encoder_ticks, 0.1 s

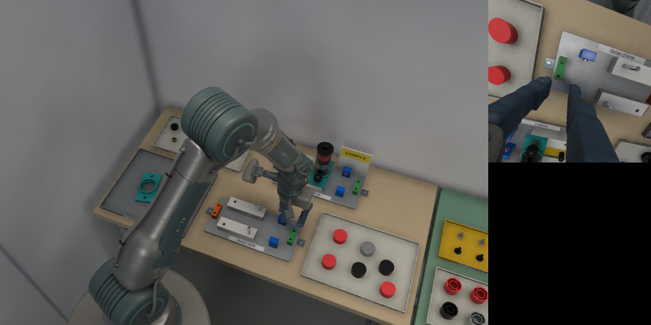R joints 14 36 116 1 29 -25, 501 -116 73, -1 1 -100, -19 98 1, 32. Torso joints 249. Base. Camera -148 -421 1261, 50 35 -79, 55 -84 -2
2208,2453,3363,2054,2378,1759,32,249,0,0,2048

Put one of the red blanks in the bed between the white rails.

2284,2455,3353,2055,2389,1682,50,249,0,0,2048
